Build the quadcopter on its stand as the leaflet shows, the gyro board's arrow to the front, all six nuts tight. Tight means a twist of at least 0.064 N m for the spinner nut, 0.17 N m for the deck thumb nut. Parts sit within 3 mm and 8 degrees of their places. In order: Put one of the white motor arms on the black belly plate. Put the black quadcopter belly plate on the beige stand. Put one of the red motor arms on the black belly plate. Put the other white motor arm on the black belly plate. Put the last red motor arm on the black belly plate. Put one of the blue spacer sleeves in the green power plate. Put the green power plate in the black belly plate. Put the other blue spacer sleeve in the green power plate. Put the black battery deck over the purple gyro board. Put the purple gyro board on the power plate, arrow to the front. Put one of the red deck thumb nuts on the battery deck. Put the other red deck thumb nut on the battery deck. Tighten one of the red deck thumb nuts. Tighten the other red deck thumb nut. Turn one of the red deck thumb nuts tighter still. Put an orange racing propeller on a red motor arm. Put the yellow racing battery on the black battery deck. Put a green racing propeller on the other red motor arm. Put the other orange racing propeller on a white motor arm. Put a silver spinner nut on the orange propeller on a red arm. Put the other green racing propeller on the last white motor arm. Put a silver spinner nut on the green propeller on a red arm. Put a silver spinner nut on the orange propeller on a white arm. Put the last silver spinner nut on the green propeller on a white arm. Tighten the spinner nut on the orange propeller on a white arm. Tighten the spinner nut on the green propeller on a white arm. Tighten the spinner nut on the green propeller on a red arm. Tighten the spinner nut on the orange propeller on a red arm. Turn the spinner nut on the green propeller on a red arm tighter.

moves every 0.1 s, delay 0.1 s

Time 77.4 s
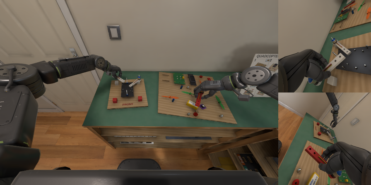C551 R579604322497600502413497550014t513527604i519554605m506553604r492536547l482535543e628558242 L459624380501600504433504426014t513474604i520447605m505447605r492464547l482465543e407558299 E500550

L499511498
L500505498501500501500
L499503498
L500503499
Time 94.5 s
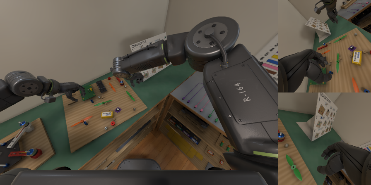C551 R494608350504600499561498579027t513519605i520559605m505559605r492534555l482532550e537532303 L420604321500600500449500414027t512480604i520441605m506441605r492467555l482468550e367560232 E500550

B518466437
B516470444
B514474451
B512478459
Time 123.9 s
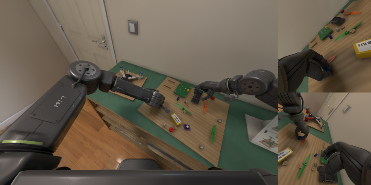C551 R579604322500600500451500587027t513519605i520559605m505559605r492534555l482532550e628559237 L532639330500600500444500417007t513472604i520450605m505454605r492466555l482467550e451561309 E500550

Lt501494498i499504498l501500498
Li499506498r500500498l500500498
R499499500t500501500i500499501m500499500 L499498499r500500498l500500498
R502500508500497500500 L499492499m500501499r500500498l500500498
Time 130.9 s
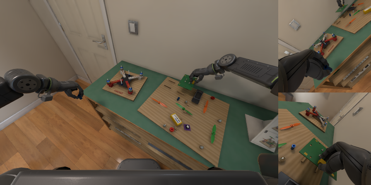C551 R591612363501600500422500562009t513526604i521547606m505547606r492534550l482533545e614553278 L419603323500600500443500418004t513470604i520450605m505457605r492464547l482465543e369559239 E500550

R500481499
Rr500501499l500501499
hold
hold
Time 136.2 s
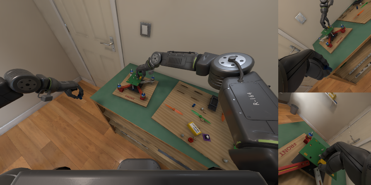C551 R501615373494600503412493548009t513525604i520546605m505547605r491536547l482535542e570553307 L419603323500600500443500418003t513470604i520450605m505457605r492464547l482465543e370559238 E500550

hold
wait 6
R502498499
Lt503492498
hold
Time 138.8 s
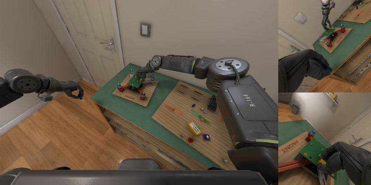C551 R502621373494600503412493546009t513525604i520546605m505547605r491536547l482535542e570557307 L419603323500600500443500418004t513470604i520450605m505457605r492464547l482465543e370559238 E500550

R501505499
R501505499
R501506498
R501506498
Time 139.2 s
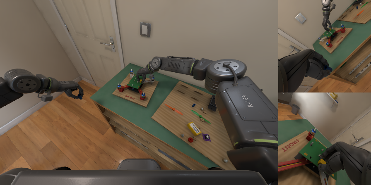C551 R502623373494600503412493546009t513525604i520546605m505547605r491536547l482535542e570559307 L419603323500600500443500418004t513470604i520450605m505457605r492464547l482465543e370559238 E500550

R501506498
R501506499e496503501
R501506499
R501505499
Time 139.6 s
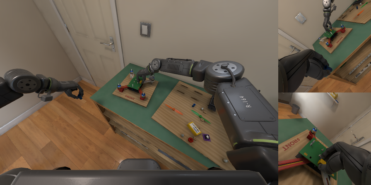C551 R502625373494600503412493546009t513525604i520546605m505547605r491536547l482535542e569559307 L419603323500600500443500418004t513470604i520450605m505457605r492464547l482465543e370559238 E500550

R501505498
R501505498
R501506499
R501505499
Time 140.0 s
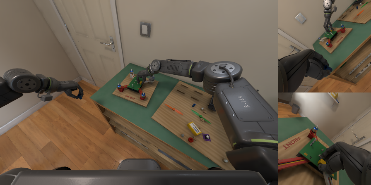C551 R502627373494600503412493546009t513525604i520546605m505547605r491536547l482535542e569561307 L419603323500600500443500418004t513470604i520450605m505457605r492464547l482465543e370559238 E500550

R501504499
Rt503510498m500494497
hold
hold
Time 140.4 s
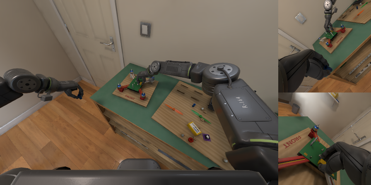C551 R502629373494600503412493546010t513524605i520547606m505548606r491536547l482535542e569562307 L419603323500600500443500418004t513470604i520450605m505457605r492464547l482465543e370559238 E500550

Rt501505499i499497499m500497499
Rt499500500i500499500m499500500
Rt500499500i500501500m500501500
Rt500498500i500502500m500502500
Rt500498500i500502500m500502500
Rt500497500i500503500m500503500
Rt500496500i500508500m500508500r500498502l500499503
Rt500499500r500499502l500499502
Rt500501500i500506500r500498505l501498505
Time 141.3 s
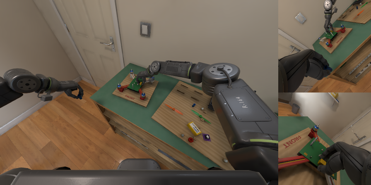C551 R502629373494600503412493546022t512520605i520553605m505555605r491535549l481534544e569562307 L419603323500600500443500418004t513470604i520450605m505457605r492464547l482465543e370559238 E500550

Ri500504500r500500504l500499502
R501494499r500500503l501498503 L506499502
R501486498i500502500r500500502l501499502 L514500507
R502472498l501499502 L527501515
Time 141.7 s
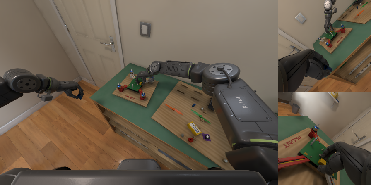C551 R502628373494600503412493546023t513521605i520557605m506557605r491535553l482533547e569561307 L420603323500600500443500418004t513470604i520450605m505457605r492464547l482465543e370558240 E500550

R504460497r500500502e507474498 L542501523
R512452492500501500500i500499500l500500501 L552502529
R524453484499502499500 L558502532
R537462475499504499500r500499501 L561502533e530472565
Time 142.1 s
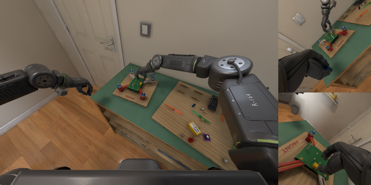C551 R504615372494600503412493547023t513522605i520557605m505557605r492534555l482532549e575550305 L434604332500600499443499418004t513470604i520450605m505457605r492464547l482465543e375549258 E500550

R547475468499505499500l500501501 L562502533
R553486464499505499500e549476471 L561502534
R555493463498505499500e548482468 L561502534501501500500
R555496463498505499500 L561502534
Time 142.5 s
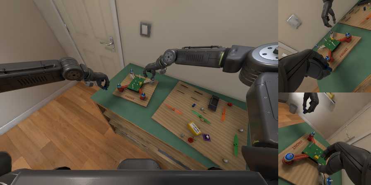C551 R519606361495600504415494552022t513522605i520556605m505557605r492534555l482533550e592540295 L454605344500600499443499418004t513470604i520450605m505457605r492464547l482465543e388542280 E500550

R555497463498506499500e548499462 L561502534
R555498462498506499500e549510458 L560504534
R555498462498505499500e547514454 L558506533
R555498462498505498500e543517452 L549510527
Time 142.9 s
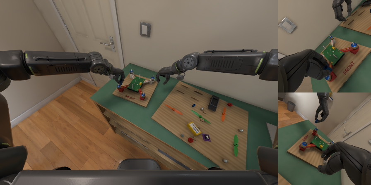C551 R538605349496600502419496558022t513522605i520556605m505557605r492533555l482533550e609541280 L474607356499600499442499419004t513470604i520450605m505457605r492464547l482465543e406541295 E500550

R555497462498505498500e539521449 L535514519
R554497463498506498500 L520514511
R554497463498506498500 L508510505
R553497463498506498500 L502506501
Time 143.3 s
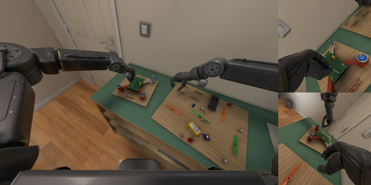C551 R559604335498600501423498564022t513522605i520556605m505557605r492533555l482533550e622548261 L486612363499600499442499419004t513470604i520450605m505457605r492464547l482465543e415544301 E500550

R551497464499505498500 L499504500
R545498468498504499500 L499503499
R535499475498503499500 L499503499
R523499484 L498503499
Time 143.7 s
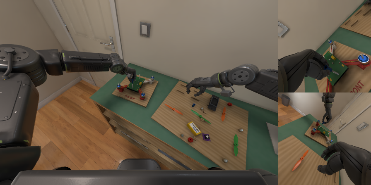C551 R574603325499600501427499568022t513522605i520556605m505557605r492533555l482533550e627556243 L487613363500600500442500419004t513470604i520450605m505457605r492464547l482465543e415545302 E500550

R511500492499501499500
L498502499
hold
R500499498
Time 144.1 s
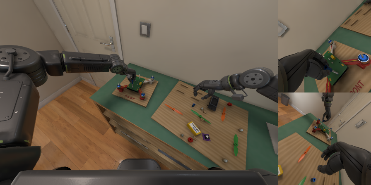C551 R579603323500600500428500569022t513522605i520556605m505557605r492533555l482533550e628558240 L486614363500600500442500419004t513470604i520450605m505457605r492464547l482465543e415546302 E500550

hold
L499500499
L499500499
hold
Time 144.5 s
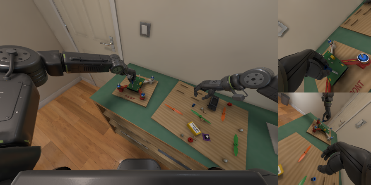C551 R579603322500600500428500569022t513522605i520556605m505557605r492533555l482533550e628558240 L486614363500600500442500419004t513470604i520450605m505457605r492464547l482465543e415546302 E500550

hold
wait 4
R497499499
hold
hold
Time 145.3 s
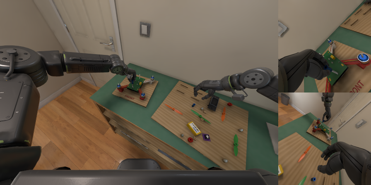C551 R579603322500600500428500569022t513522605i520556605m505557605r492533555l482533550e628558240 L486614363500600500442500419004t513470604i520450605m505457605r492464547l482465543e415546302 E500550

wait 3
L499500498500500499500
L499502498
L499504498
L499506498
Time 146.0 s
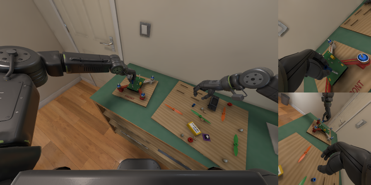C551 R578603322500600500428500569022t513522605i520556605m505557605r492533555l482533550e628558240 L486615363500600500442500419004t513470604i520450605m505457605r492464547l482465543e415546302 E500550

L499506499
L499506499
L499506499
L499507498
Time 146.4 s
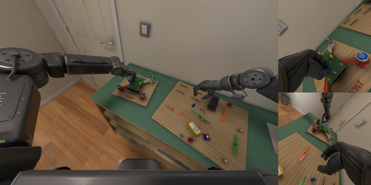C551 R578603322500600500428500569022t513522605i520556605m505557605r492533555l482533550e628558240 L486617363500600500442500419004t513470604i520450605m505457605r492464547l482465543e415548302 E500550

L499507498
L499506499
L499506499
L499506499
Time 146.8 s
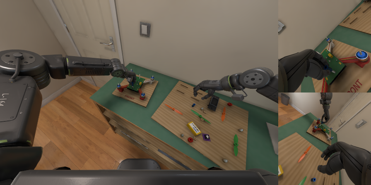C551 R578603322500600500428500569022t513522605i520556605m505557605r492533555l482533550e628558240 L486620363500600500442500419004t513470604i520450605m505457605r492464547l482465543e416549303 E500550

L499506499e504501502
L499506499
L499506499
L499507498
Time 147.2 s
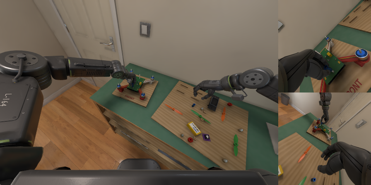C551 R578603322500600500428500569022t513522605i520556605m505557605r492533555l482533550e628558240 L486622363500600500442500419004t513470604i520450605m505457605r492464547l482465543e416550303 E500550

L499507498
L499506499
L499506499
L499506499
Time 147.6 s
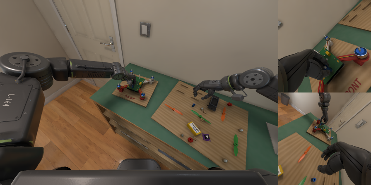C551 R578603322500600500428500569022t513522605i520556605m505557605r492533555l482533550e628558240 L486624363500600500442500419004t513470604i520450605m505457605r492464547l482465543e417551303 E500550

L499506499
L499505499
hold
hold
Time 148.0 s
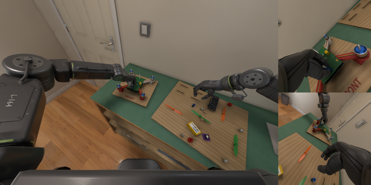C551 R578603322500600500428500569022t513522605i520556605m505557605r492533555l482533550e628558240 L486627363500600500442500419004t513470604i520450605m505457605r492464547l482465543e417552303 E500550

hold
Lt501493498i499506498m500499500
Lt500498499i500502499m500499500
Lt500501500i500499500
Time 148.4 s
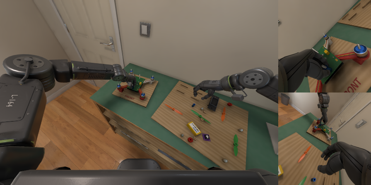C551 R578603322500600500428500569022t513522605i520556605m505557605r492533555l482533550e628558240 L486627363500600500442500419005t513470604i520449605m505456604r492464547l482465543e417552304 E500550

Lt500501500i500499500m500499500
Lt500502500i500498500m500498500
Lt500503500i500498500m500497500
Lt500506500i500494500m500492500r500501501l500501501
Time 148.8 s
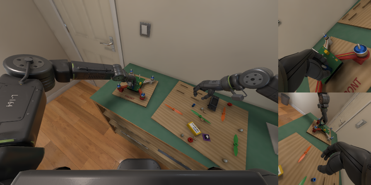C551 R578603322500600500428500569022t513522605i520556605m505557605r492533555l482533550e628558240 L486627363500600500442500419009t512472604i520447605m505454604r492464547l482465543e417552303 E500550

Lm500490500r500502503
Li500497500m500491501r500501505l500502504
Lr500501504l500501503
L499498498i500501500
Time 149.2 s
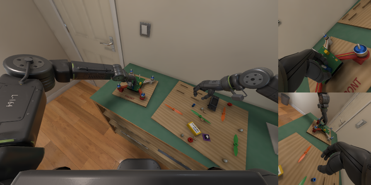C551 R578603322500600500428500569022t513522605i520556605m505557605r492533555l482533550e628558240 L486627363500600500442500419021t512477604i520443605m505444605r492466552l482467546e417552303 E500550

L499490498r500500502l501500504
L499478499r500500502
L499463499l501501502
L499453499r500500502l500500501e497474495
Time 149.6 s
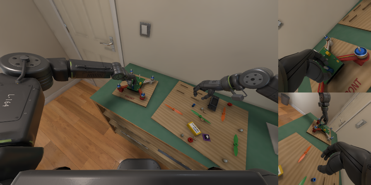C551 R578603322500600500428500569022t513522605i520556605m505557605r492533555l482533550e628558240 L486621363500600500442500419021t512478604i520444605m505444605r492466554l482467549e416549303 E500550

L499455499
L499464498
L499479499
L499490499
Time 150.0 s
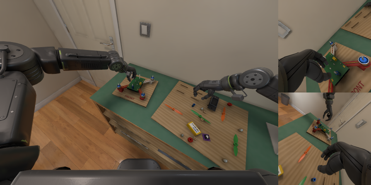C551 R578603322500600500428500569022t513522605i520556605m505557605r492533555l482533550e628558241 L486607363500600500442500419021t512478604i520444605m505444605r492466555l482467550e414542301 E500550

hold
hold
hold
R506502504t500499500i500501500m500501500 L491499493500502500500
R514507511 L480499487500503500500
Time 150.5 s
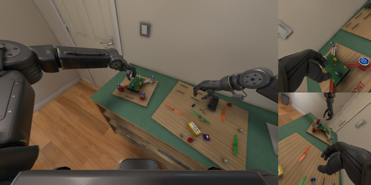C551 R579603322500600500428500569022t513522605i520556605m505557605r492533555l482533550e628557241 L486607363500600500442500419021t512478604i520444605m505444605r492466555l482467550e414542300 E500550

R524518518 L465498479500506500500
R529529522500499499500 L453497472500508500500
R526542519 L446497467500510500500e450503465
R518550513501499499500 L443496465500510500500e450504459
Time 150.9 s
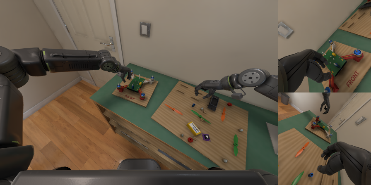C551 R587611329499600499427500568024t512521605i520557605m506558606r492533555l482533550e627556246 L474606356500600500436501423021t512478604i520444605m505444605r492466555l482467550e399542292 E500550

R509546506 L442496464499510500500e452507455
R504535502 L441497463499511500500e455512452
R501520500 L441497463499511500500
L440497463499511500500
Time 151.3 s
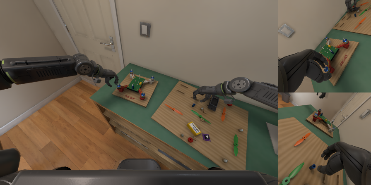C551 R591626332500600500427500568024t512521605i520557605m506558606r492533555l482533550e626557250 L452605342500600501426501433021t512478604i520444605m505444605r492466555l482467550e383546275 E500550

R499502498 L441497464499511500500
L441497464499511500500
L443497465499511501500
L446497466499510501500
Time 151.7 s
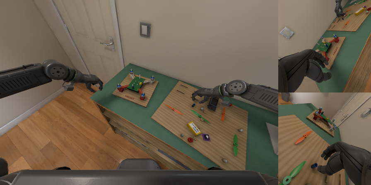C551 R591627332500600500427500568024t512521605i520557605m506558606r492533555l482533550e626557250 L432604330501600501418501443021t512478604i520444605m505444605r492466555l482467550e373553256 E500550

L456497472499508501500
L467498479499506500500
L481499488
hold
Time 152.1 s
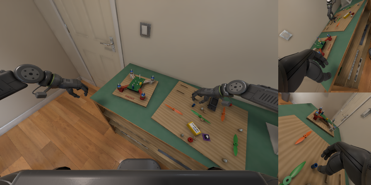C550 R591627332500600500427500568024t512521605i520557605m506558606r492533555l482533550e626557251 L420603323501600501414501449021t512478604i520444605m505444605r492466555l482467550e370557244 E500550

L497500498
hold
hold
R500506499
